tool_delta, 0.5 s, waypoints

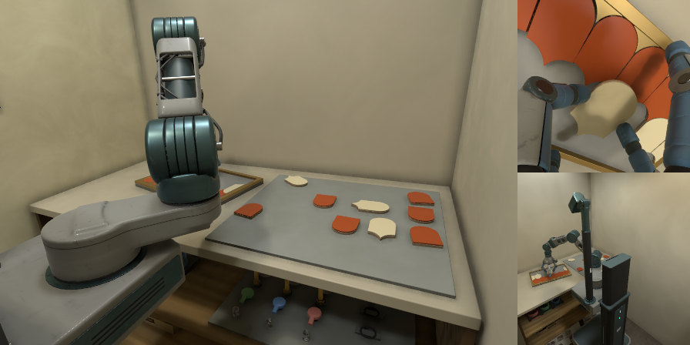R -239 319 979, -7 100 6, -65 -9 75, 51, tips 0 -34 157, 98 0 155, 0 36 157, -99 0 155. Base. Camera 379, -2 33 94, 100 5 0

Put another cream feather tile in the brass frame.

R485556517497502479486t500507498i500500500m500487496r500500500 B500500500
